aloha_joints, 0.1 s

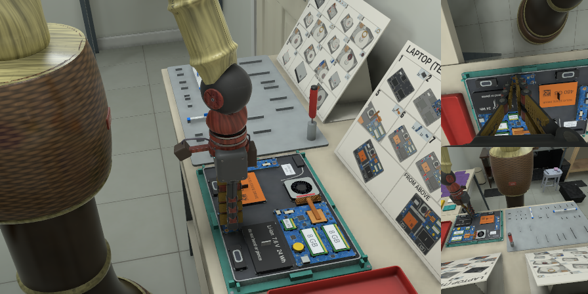R joints 37 27 49 82 0 20 -38, 448 -309 898, 0 0 -100, -3 100 0, 6. Torso joints 410. Camera 384 -1005 1539, 6 82 -56, 99 -10 -5
[0.638, 0.479, 0.863, 1.439, -0.001, 0.358, -0.662, 0.04, 0.410]

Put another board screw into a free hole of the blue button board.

[0.637, 0.482, 0.864, 1.438, -0.001, 0.354, -0.661, 0.00, 0.410]
